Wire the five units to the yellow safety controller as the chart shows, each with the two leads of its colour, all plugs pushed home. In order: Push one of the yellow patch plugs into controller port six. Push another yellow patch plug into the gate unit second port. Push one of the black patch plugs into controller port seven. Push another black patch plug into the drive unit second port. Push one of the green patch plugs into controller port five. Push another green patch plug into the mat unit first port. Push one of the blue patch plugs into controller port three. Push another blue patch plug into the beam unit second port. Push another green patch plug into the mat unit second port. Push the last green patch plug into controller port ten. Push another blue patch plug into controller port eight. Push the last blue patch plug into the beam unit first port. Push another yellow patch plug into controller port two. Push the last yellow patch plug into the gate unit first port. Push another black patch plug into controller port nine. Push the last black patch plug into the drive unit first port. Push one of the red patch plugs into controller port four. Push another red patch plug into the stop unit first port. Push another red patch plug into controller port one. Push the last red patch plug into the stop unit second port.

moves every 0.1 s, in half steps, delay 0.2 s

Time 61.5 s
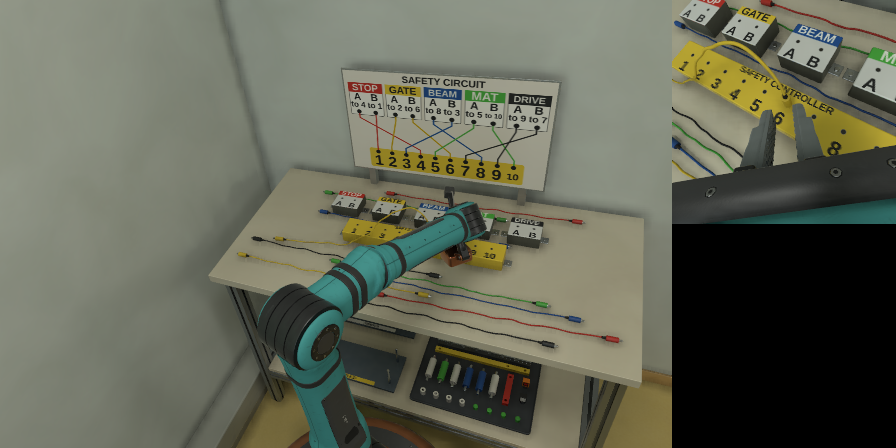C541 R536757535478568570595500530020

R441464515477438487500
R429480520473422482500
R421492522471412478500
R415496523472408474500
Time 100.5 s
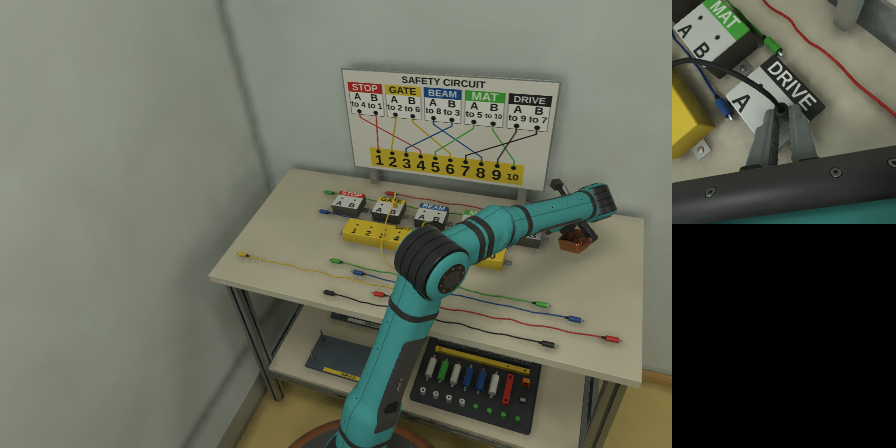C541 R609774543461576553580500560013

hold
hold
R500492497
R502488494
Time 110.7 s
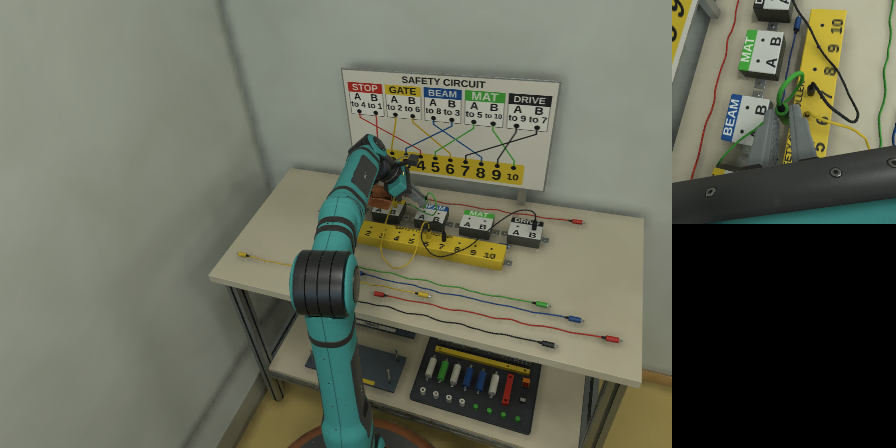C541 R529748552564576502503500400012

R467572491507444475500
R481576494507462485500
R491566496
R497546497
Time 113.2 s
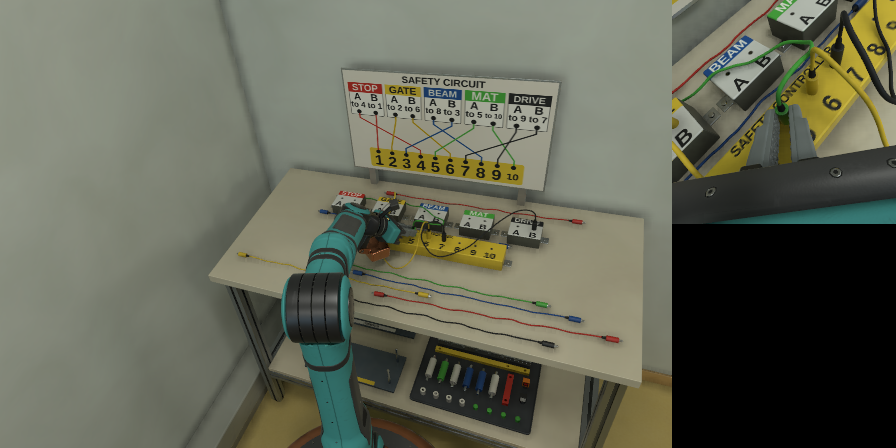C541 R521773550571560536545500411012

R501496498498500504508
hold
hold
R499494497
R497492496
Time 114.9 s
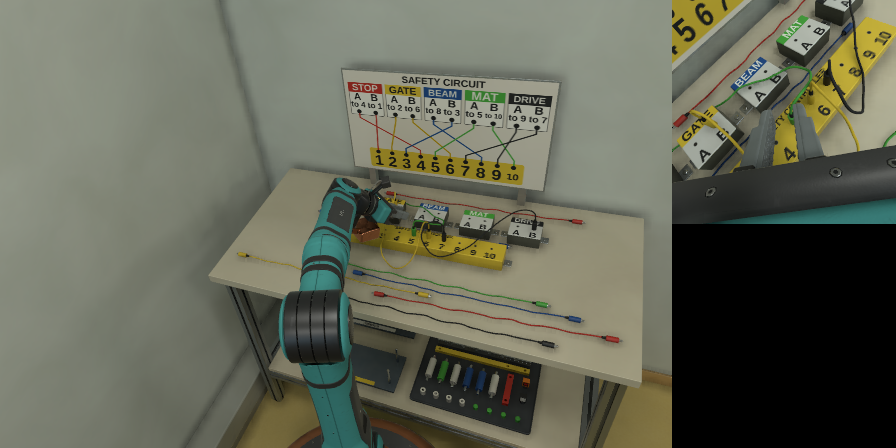C541 R515752549569564534544500410024

R411492620479546575500
R406496629480550584500
R403498632487550588500
R403498634493550588500
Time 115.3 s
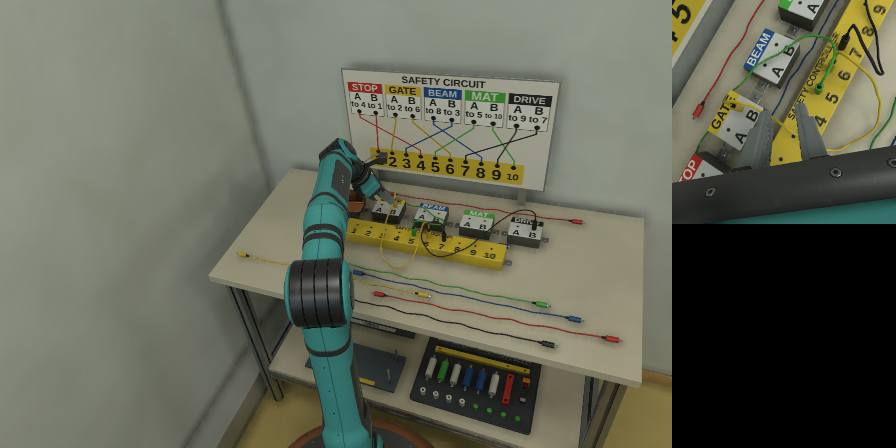C541 R505748562552584514526501403024

R401498633499550589500
R403498633505552590500
R404502631511552590500
R405514632517552589500
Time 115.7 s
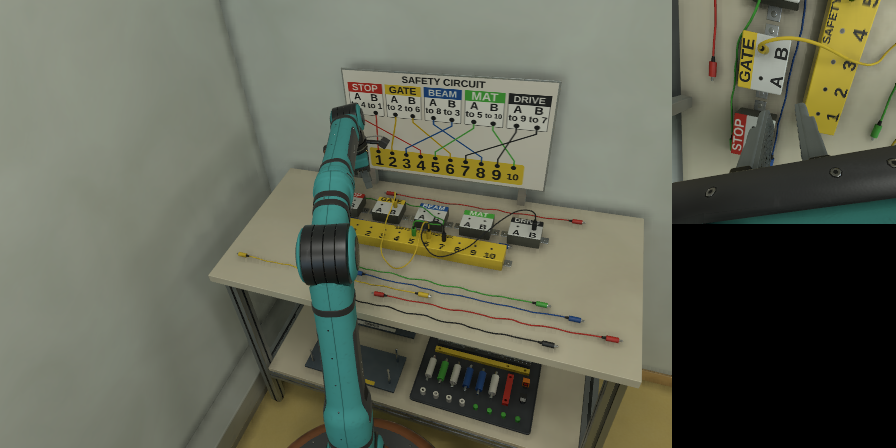C541 R490748583511599501499501400024

R409530630524552587500
R416556617529550584500
R428576603532548578500
R450590572530542564500
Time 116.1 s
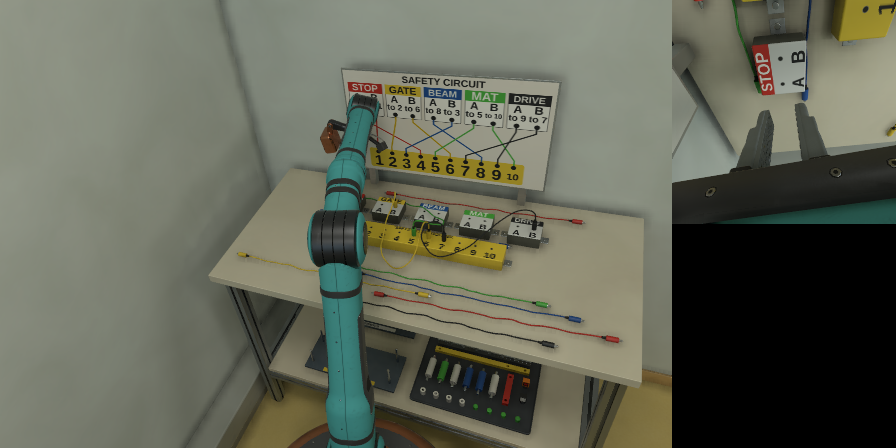C541 R477749601472596508475501403024

R470598546525536548500
R489594522518524531500
R498582508
R503560501
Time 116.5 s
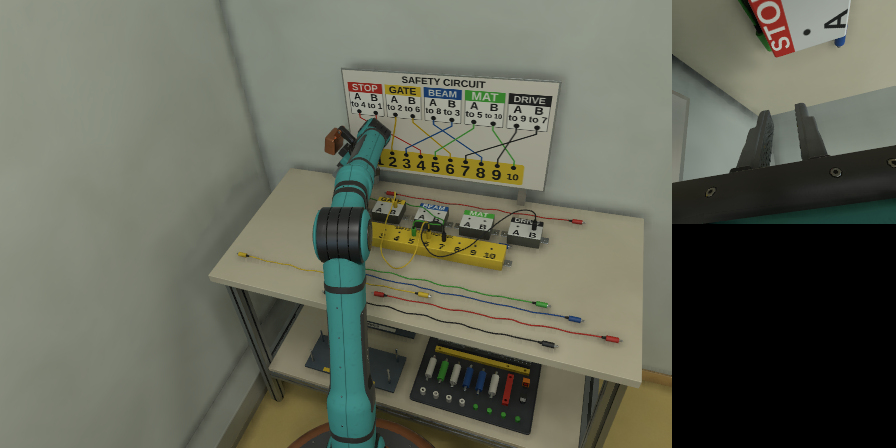C541 R466760616442575531453500412024

R502538499
hold
hold
hold
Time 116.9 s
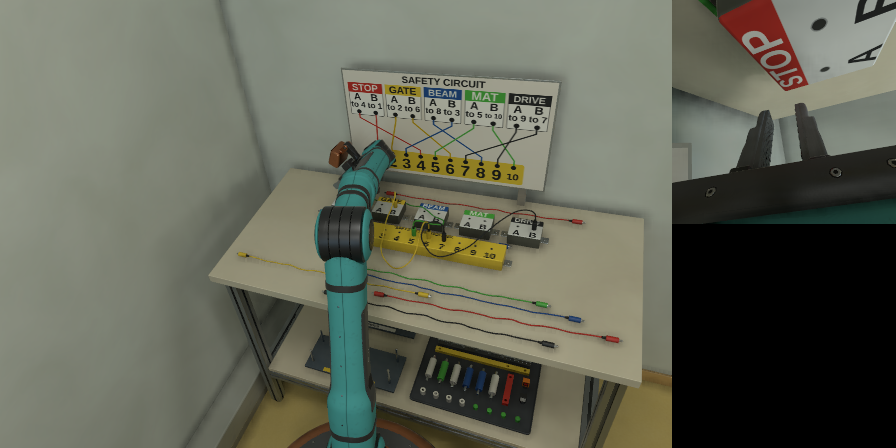C541 R465773618438567540446500416024

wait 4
R502496496
hold
hold
R503498498499500498508
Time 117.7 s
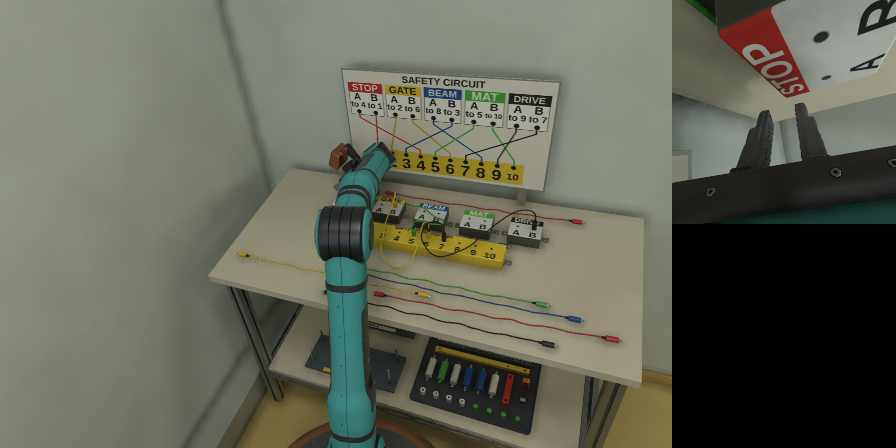C541 R465774618438567540446500416024

R502498499496500493500
R500498500487498480500
R497496499477496465500
R496496500466494443500
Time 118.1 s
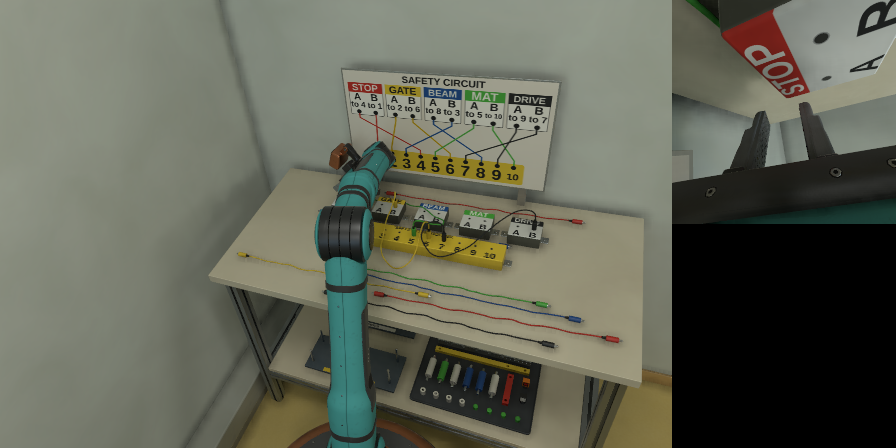C541 R465775618439569539446500416032

R495496503457492428500
R496498505454490418500
R499498505453492419500
R500504504461494430500
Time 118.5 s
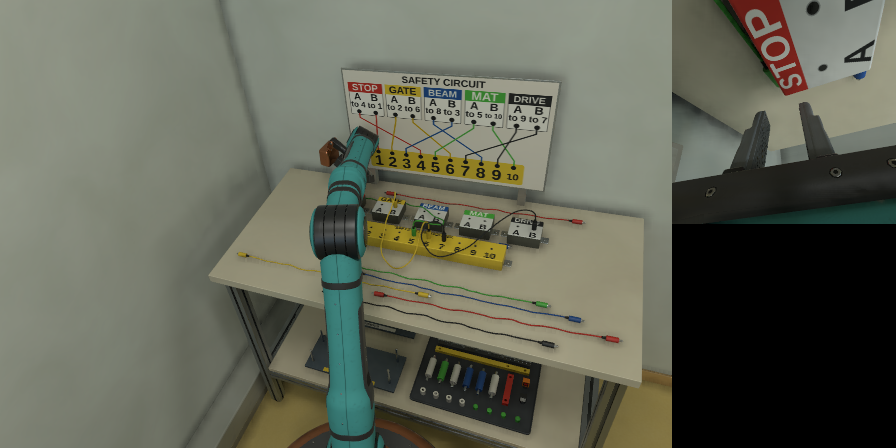C541 R464775618460589523449500414032

R501514502471496445500
R500532500482496464500
R501548497488498479500
R499556498
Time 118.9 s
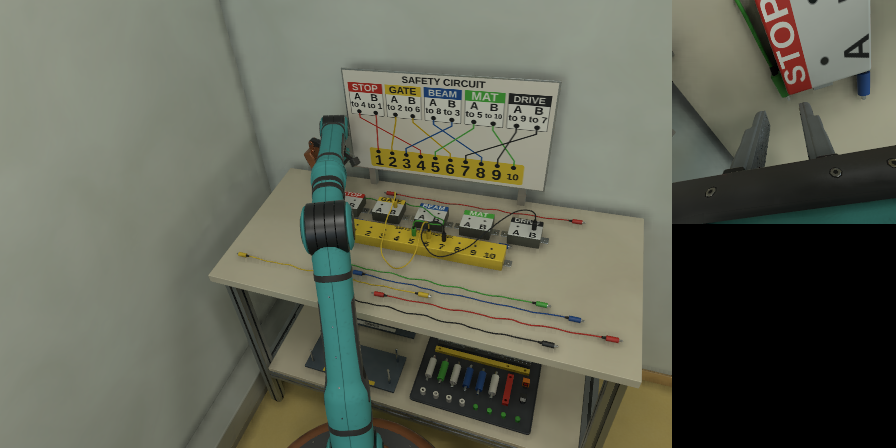C541 R464776619491599505452500412032

R501554497
R501540497
R501524497
R501512497
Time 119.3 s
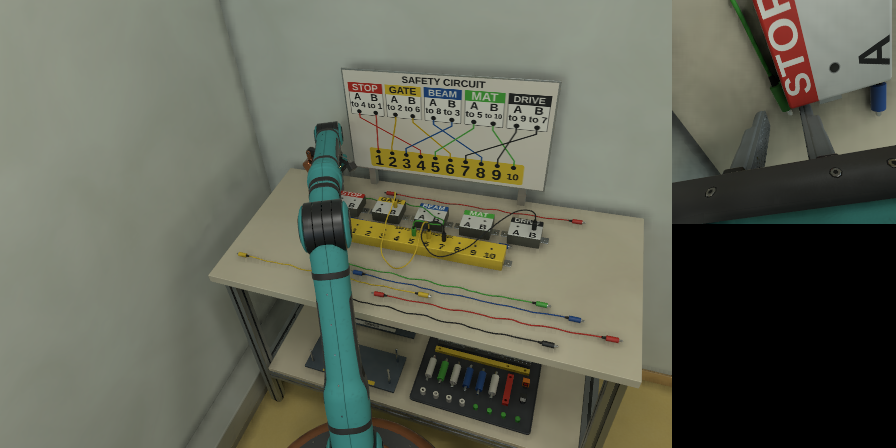C541 R464785619500600500452500412032

hold
hold
hold
hold
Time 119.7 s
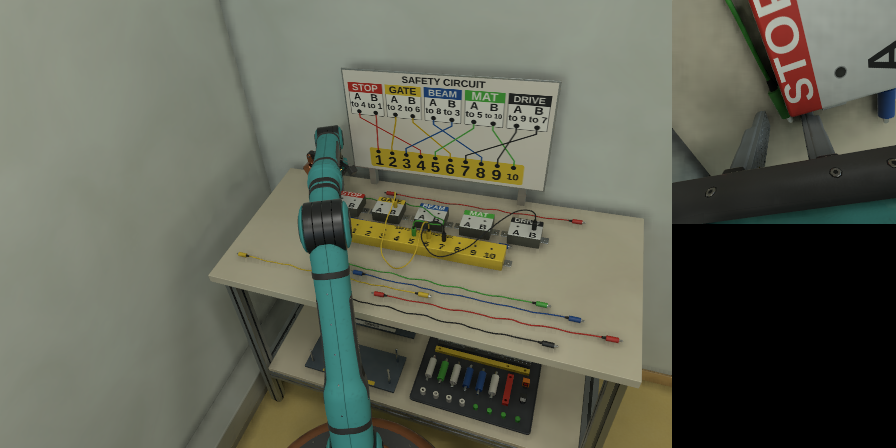C541 R464787619500600500453500412032

R502496499500500500468
hold
hold
hold
hold
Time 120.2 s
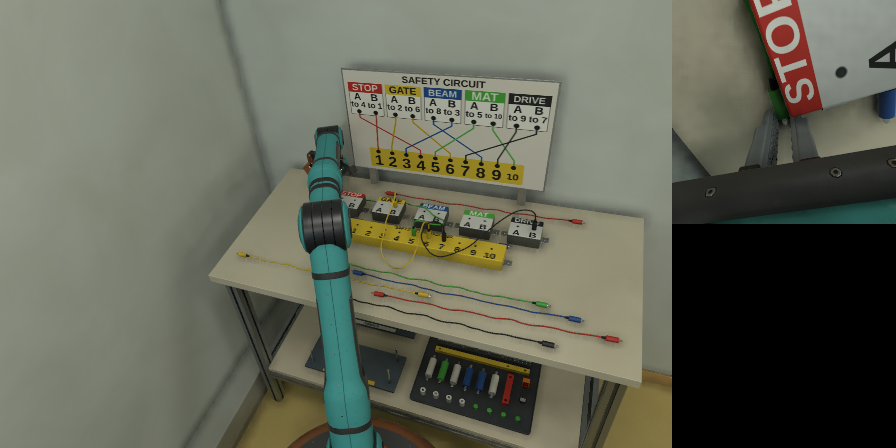C541 R464787619500600500453500412014

R499494498
R496488502
R492478507
R480474513503502501500
R466476521503504501500
R448480526500508500500
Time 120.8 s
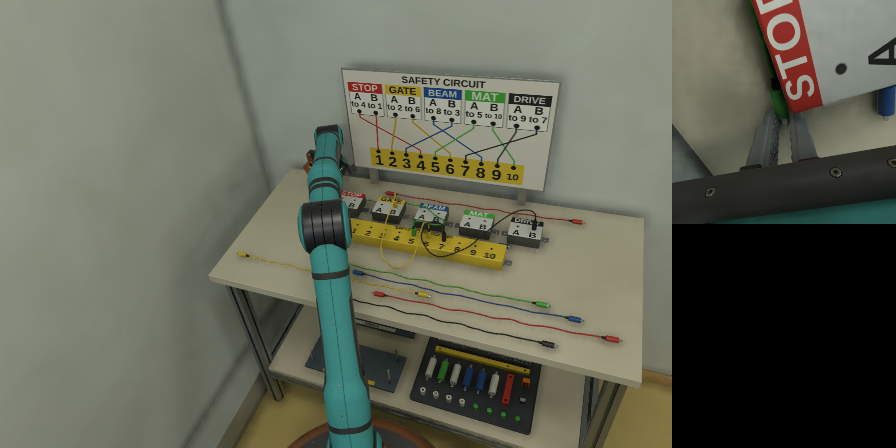C541 R464787620500600500453500412013

R436488528500508500500
R430494530500510500500
R433500527500508500500
R440506524500508500500
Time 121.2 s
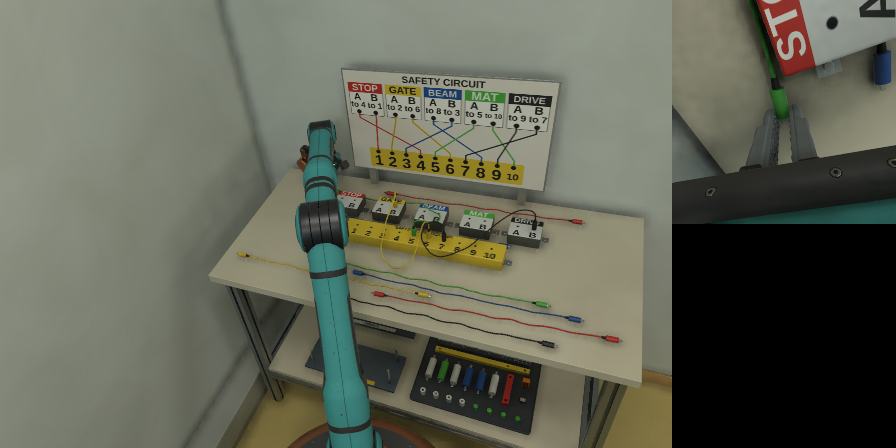C541 R457783624500600500450500414013

R454514517
R469514510501504502500
R483514504
hold
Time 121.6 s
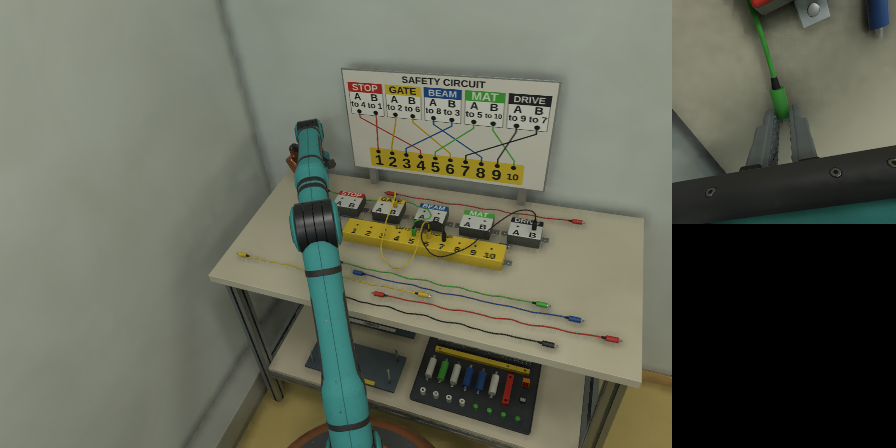C541 R448784628501600500447500415013

hold
hold
hold
R502496499500500500510
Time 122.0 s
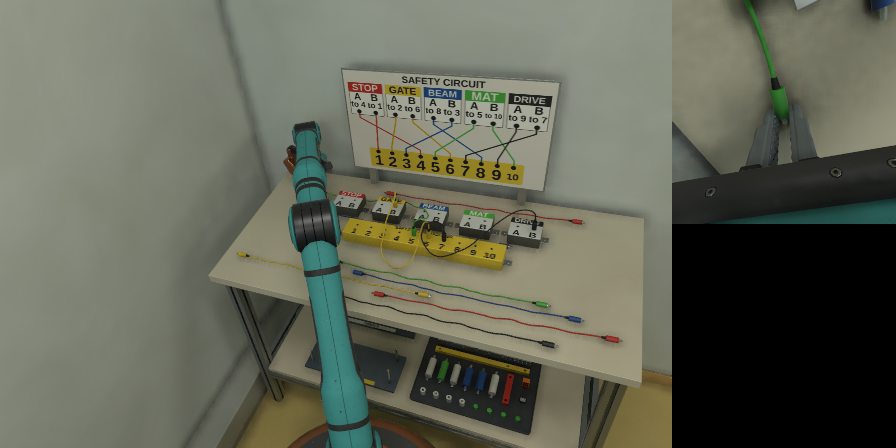C541 R445787629500600500445500416013

R502496499500500500507
hold
R501498497
R501494497
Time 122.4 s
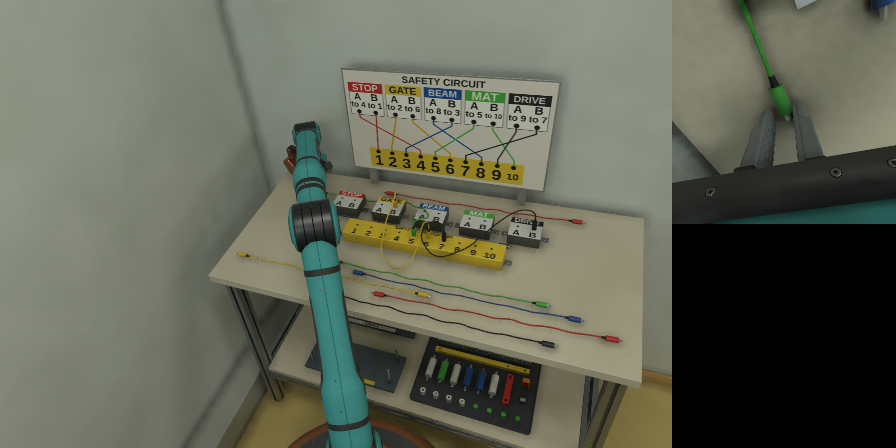C541 R445787629500600500445500416020

R501490497
R501476497
R501458497
R501444497
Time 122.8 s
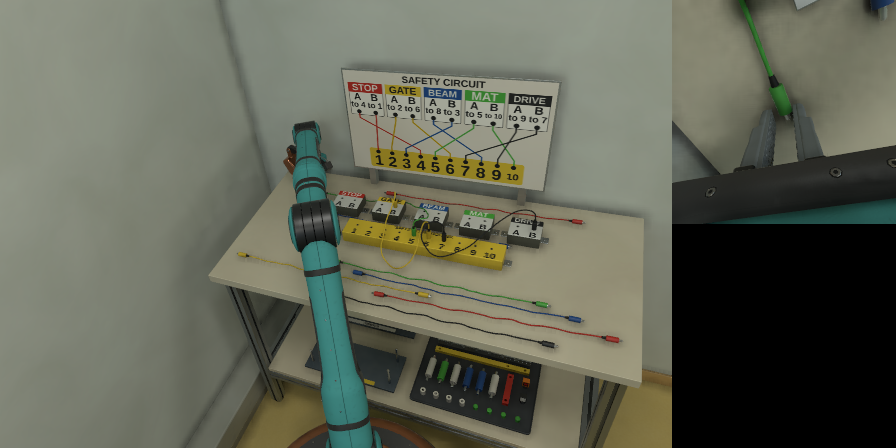C541 R445786629500600500445500416020

R501436497
R502444496502502503500
R503460493505506508500
R508474487514516517500
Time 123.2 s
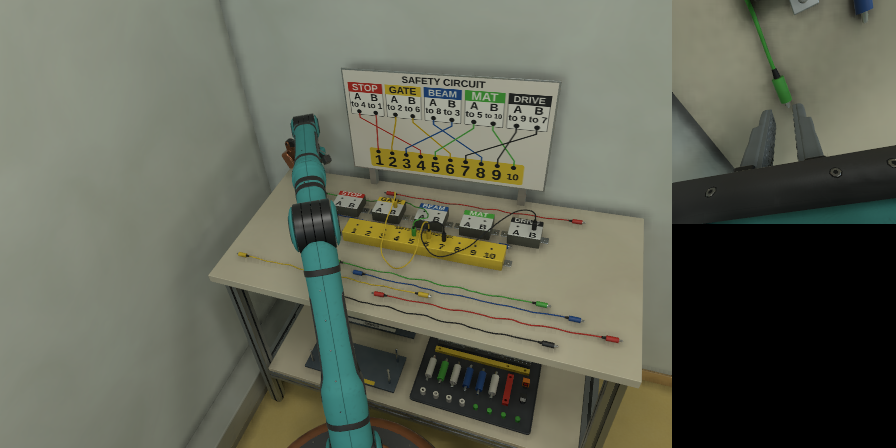C541 R445779629500600500445500416020

R516486477525526531500
R522492468538538544515
R527494460549546553500
R529496456558552556500
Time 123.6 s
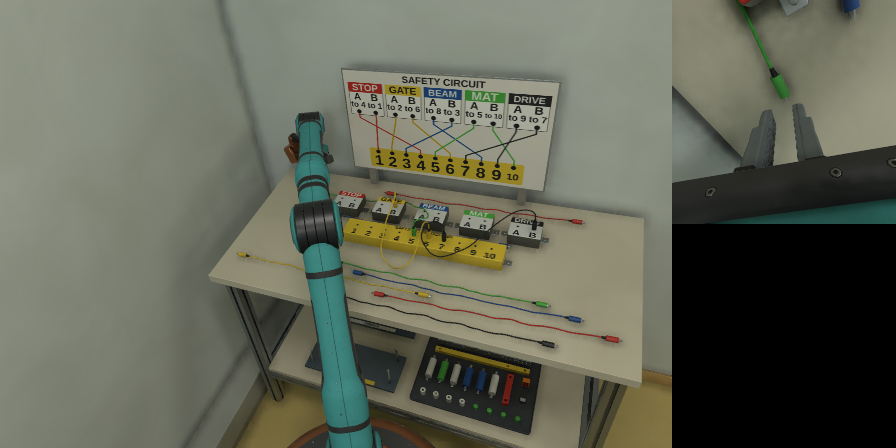C541 R446775628493600506440500420020

R531494454565554555500
R531494455567552549500
R531496458562548541500
R529498466550540530500
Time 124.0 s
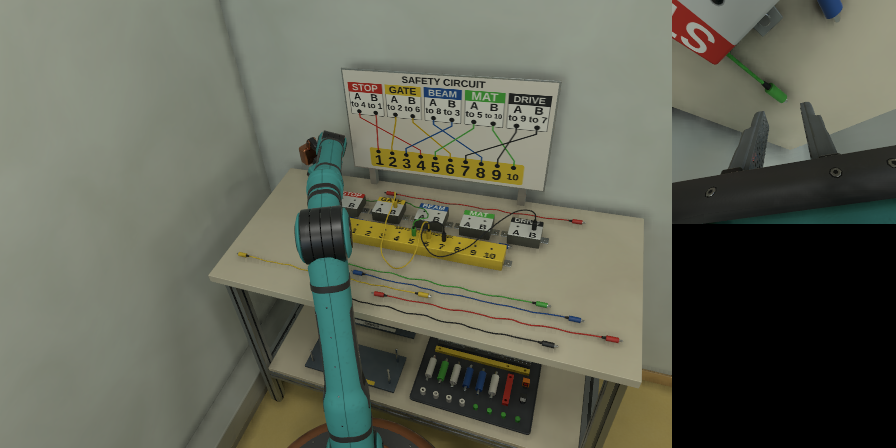C541 R449775622471589536422500437035

R525500475533528518500
R518500485520518509500
R509498491
hold
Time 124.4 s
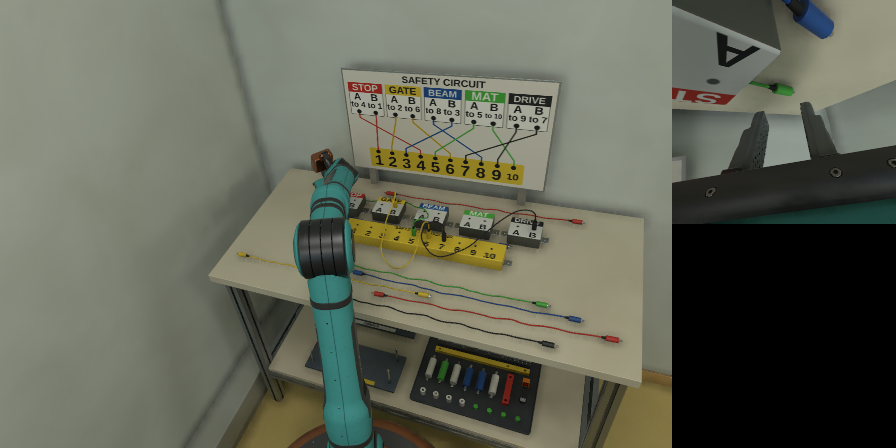C541 R453775617467568566410500456035

hold
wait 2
R500498500500496500500
R498502504498492499500
R496510514496484498500
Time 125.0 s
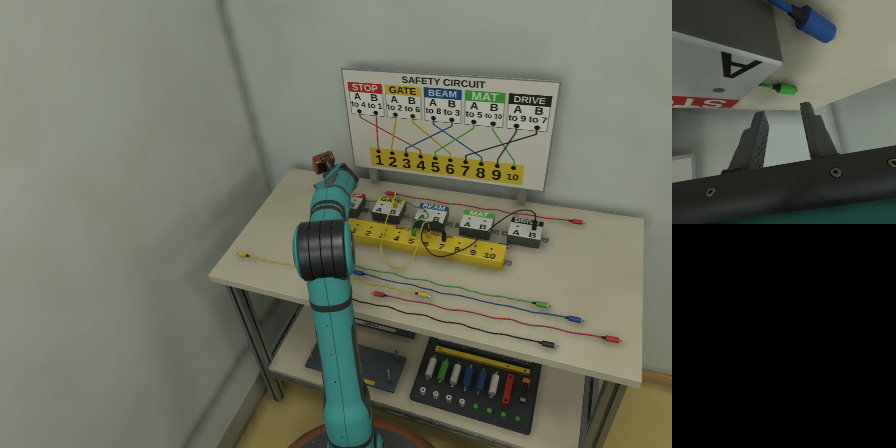C541 R454775616469564570409500459035

R492518523495478497500
R485530535495480497500
R479540543496484498500
R475542544
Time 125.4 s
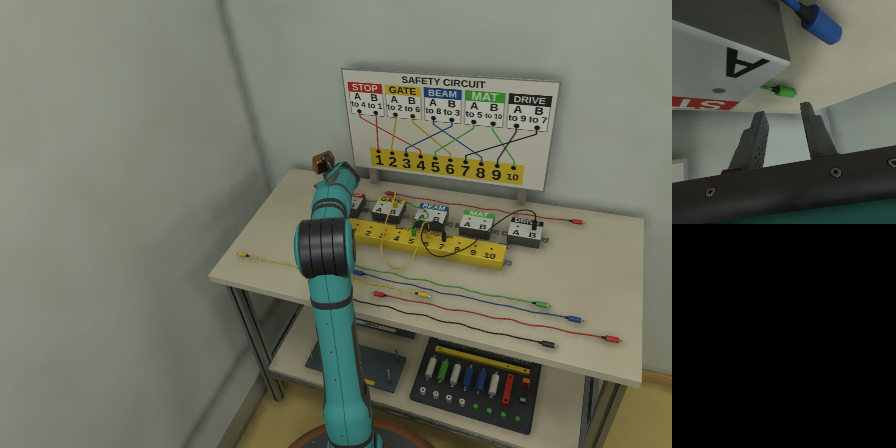C541 R454776618465566567411500453035

R478538538
R482526526
R489516517
hold
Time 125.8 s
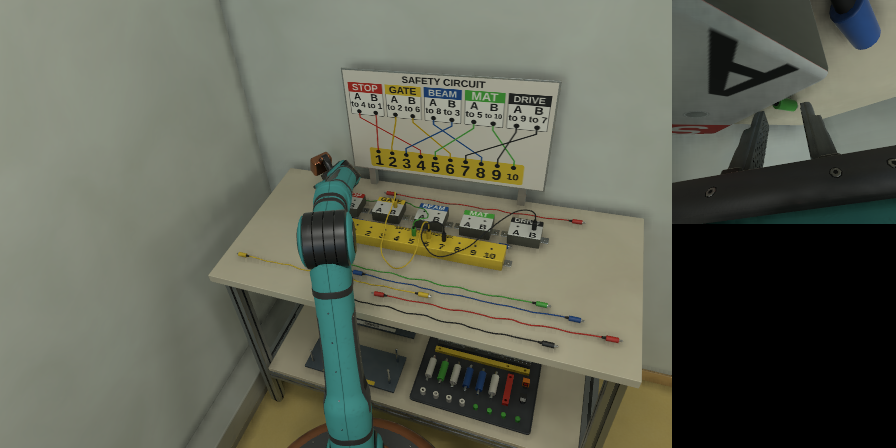C541 R450783624461567563415500448035

hold
hold
R500500500502500501465
hold
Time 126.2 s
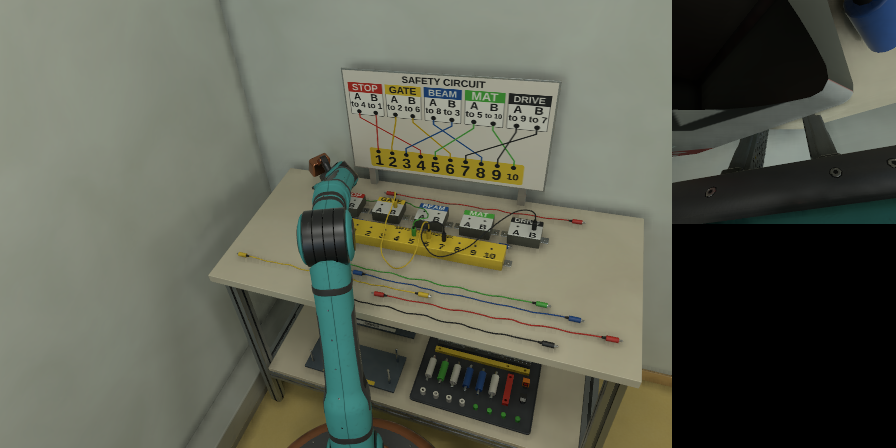C541 R449785627461567563415500448035

hold
hold
hold
R502496497
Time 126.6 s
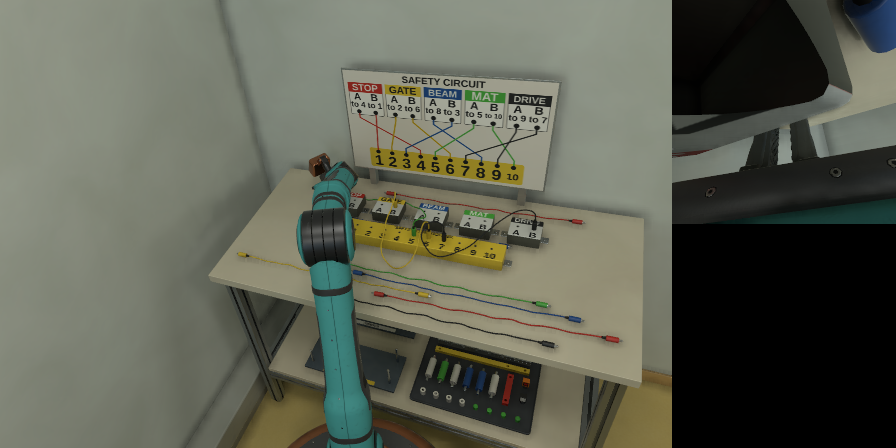C541 R449785627461567563415500448013

R504492493
R510480483
R518464471
R524448461
R526434457
R523426463
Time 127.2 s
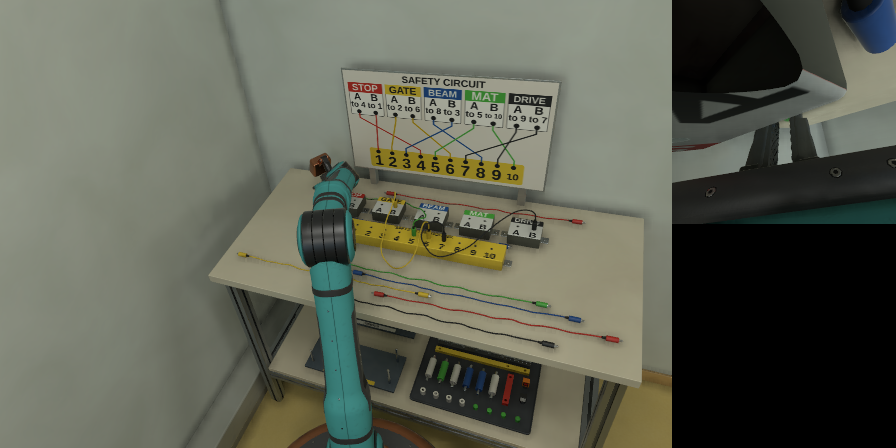C541 R450783625461567564415500448013

R518416471498500499500
R512408481
R510400487
R517396487495496497500
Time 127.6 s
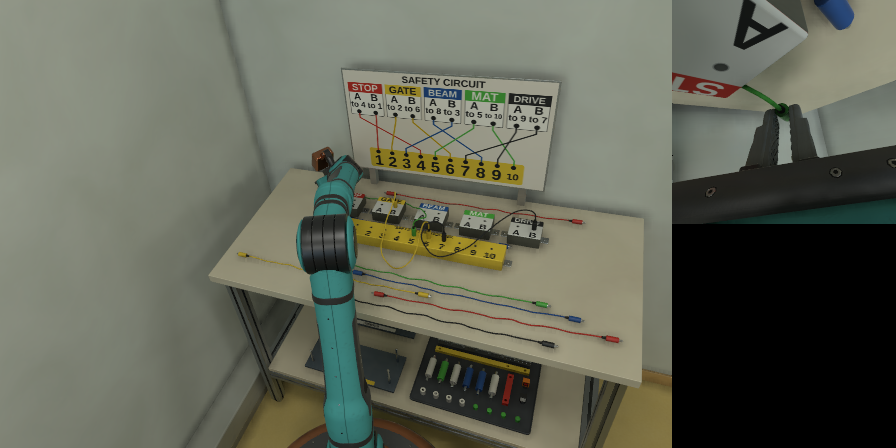C541 R453775620461566564415500448013

R530396481491494495500
R562406465481486488500
R592420452472480480500
R623444437461474472500
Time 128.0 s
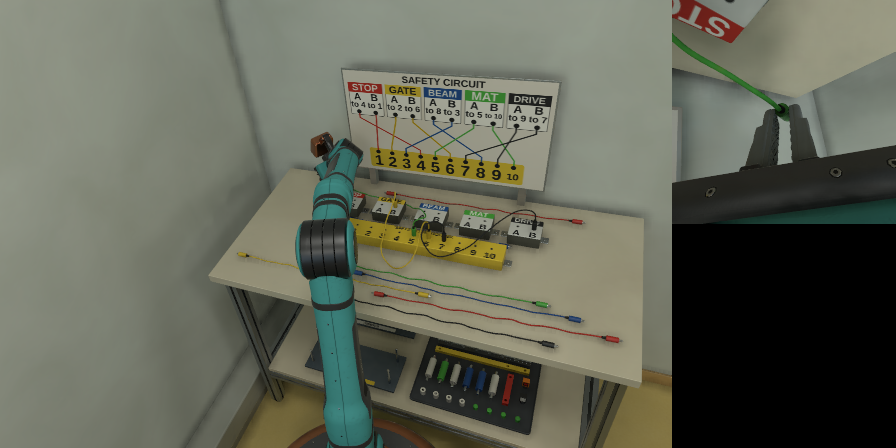C541 R455760618461568562415500447013

R644466427456470465500
R655484421455468461500
R661492417455468458500
R661496416455468454500
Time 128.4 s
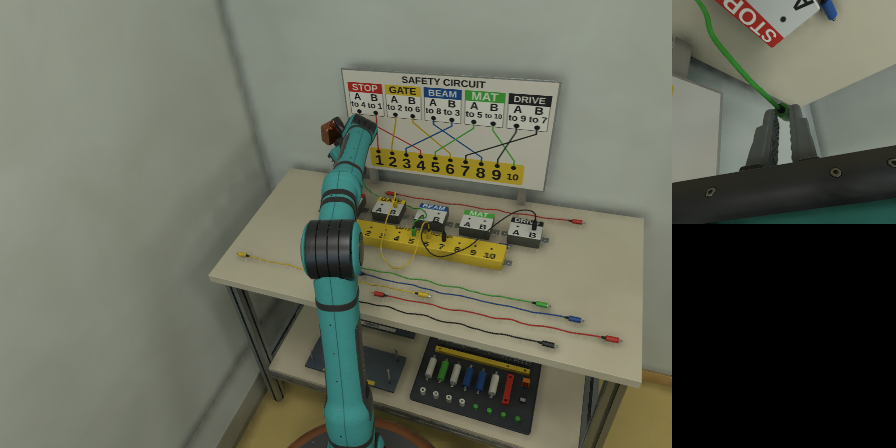C541 R468749611463580548421501438013

R662498415456468454500
R661498418459466451500
R661498417461466449500
R661498417464466447500
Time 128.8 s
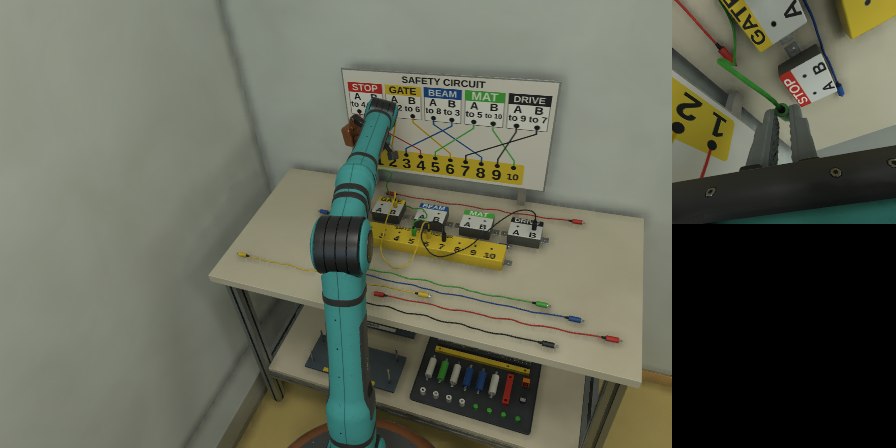C541 R495748598479596519435501424013

R659498417466466445500
R658498417469466444500
R658498417471466443500
R659498419474466441500
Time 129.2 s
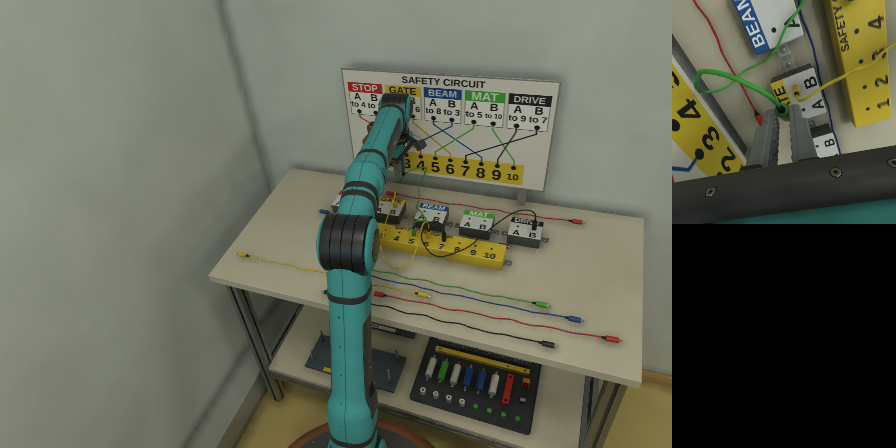C541 R520748585503600499450501414013

R657502420477466440500
R650514423480466441500
R636530429483468442500
R606550444486470448500
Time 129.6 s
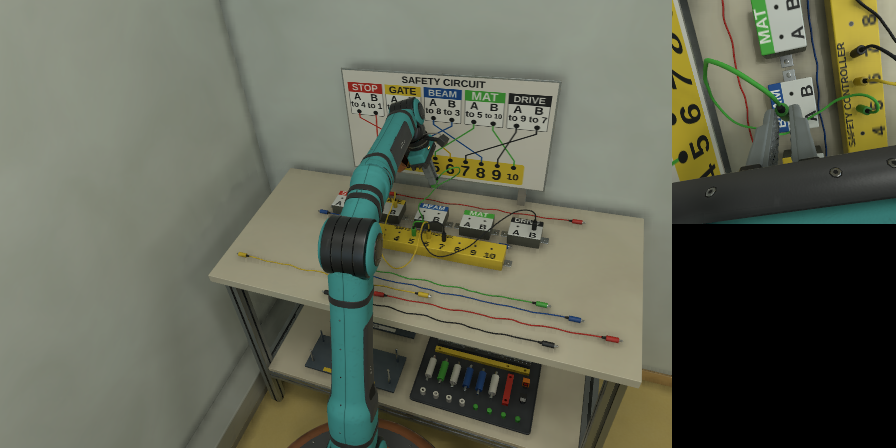C541 R541748575530595489464501407013

R576566459490476457500
R542574478493482471500
R520572488497488482500
R507554495
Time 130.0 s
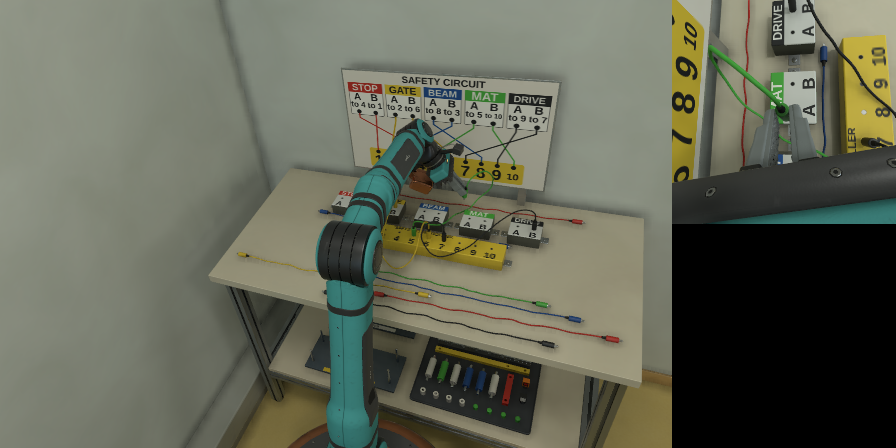C541 R561752564557581488479501402013

R502534498
R500516498
R498506498
hold
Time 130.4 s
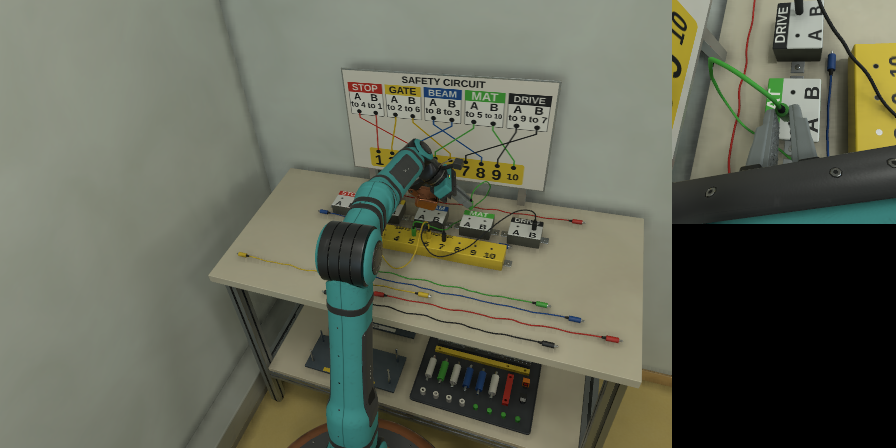C541 R566763562566574490486500401013

hold
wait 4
R498498500
hold
hold
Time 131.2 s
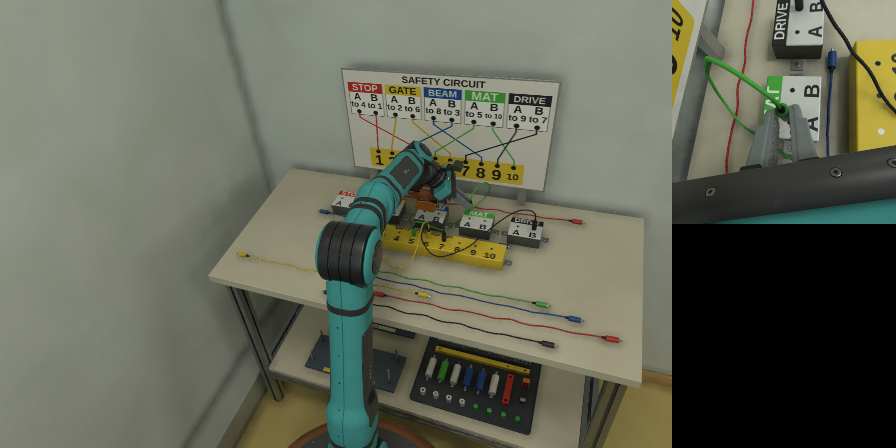C541 R565764562566574491486500401013

R498510498499500496500
R498522498499500492500
R498530500
R498530500
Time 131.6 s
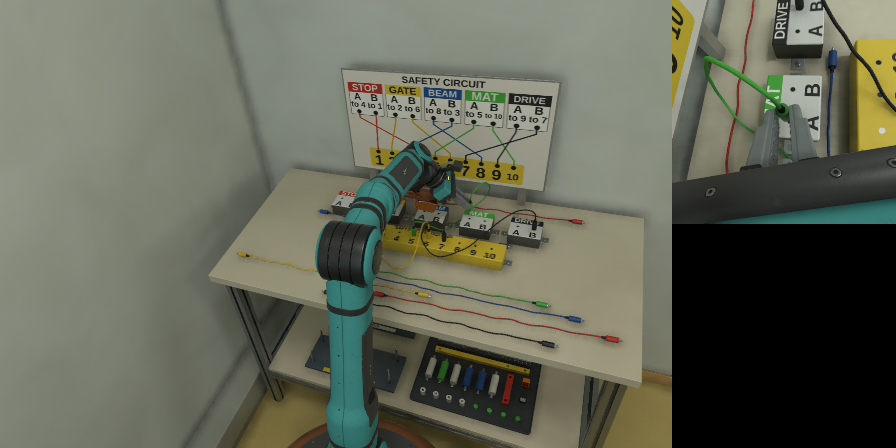C541 R565765562566574491486500401013

R500526498
R500522498
R500516498
R500512498
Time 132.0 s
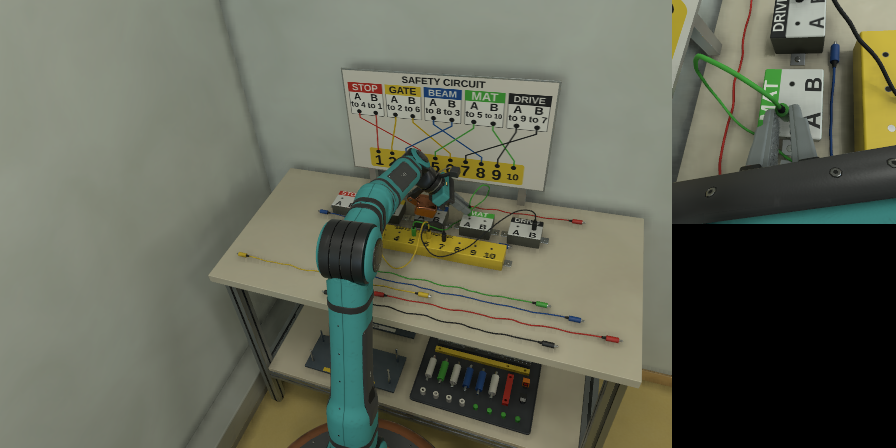C541 R565770563569572490486500401013

R500508498
hold
hold
R500512498
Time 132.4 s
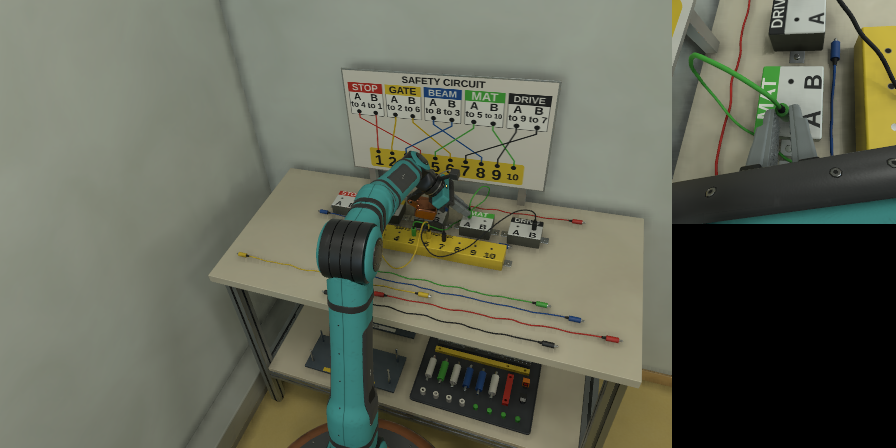C541 R565771563569572490486500401013

R500518498
R500522498
R500524498
R502520498
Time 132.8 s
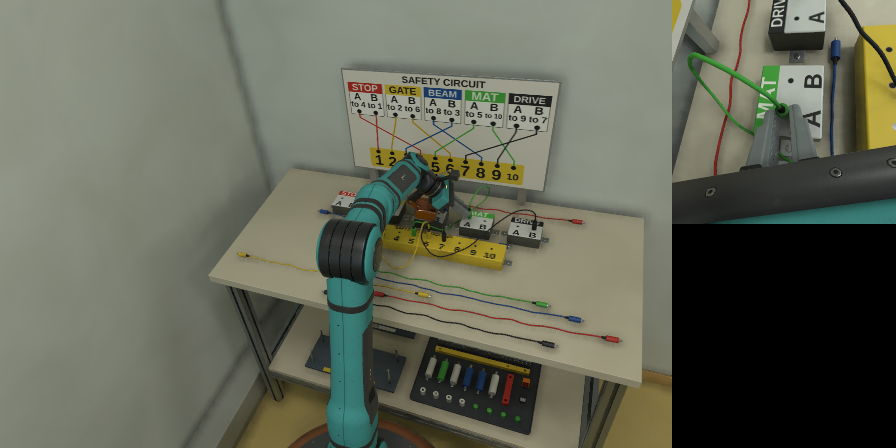C541 R565772563570571490486500401013

hold
R502516500
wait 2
R502506500
R500498500501500504510
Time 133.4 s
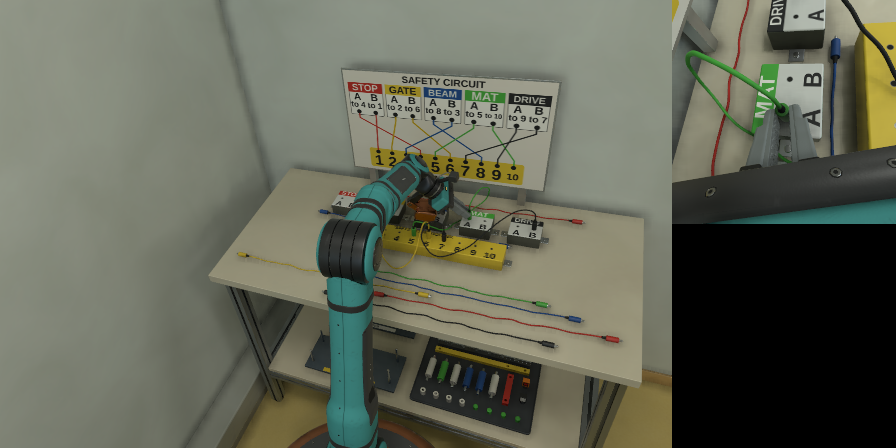C541 R565773562570571490486500401013

R500496500501500504507
hold
R495486497
R492486497
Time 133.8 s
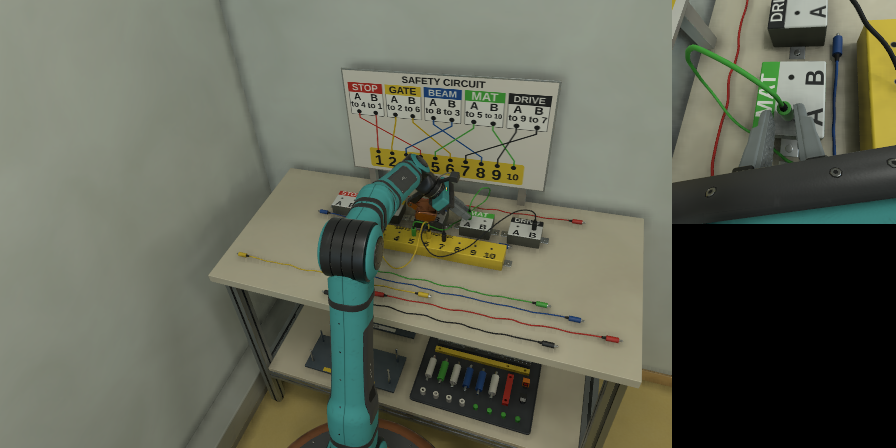C541 R565774563569571490486500401019

R482478501
R470464502
R458450504
R450438505
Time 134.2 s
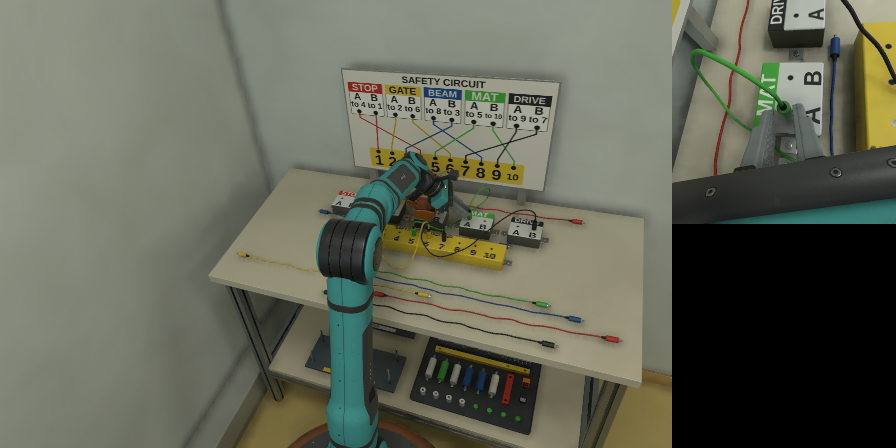C541 R564772563569572490486500401020

R454426505
R464416503
R472412504500500502500
R471416506501498506515
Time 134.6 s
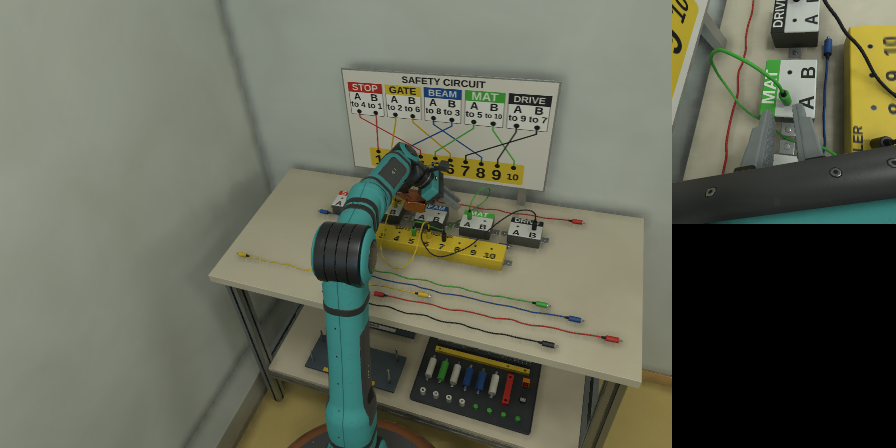C541 R557762564569572490486500401020

R452432515503496518500
R427448525504494530500
R394468537506492544500
R367482547507490554500
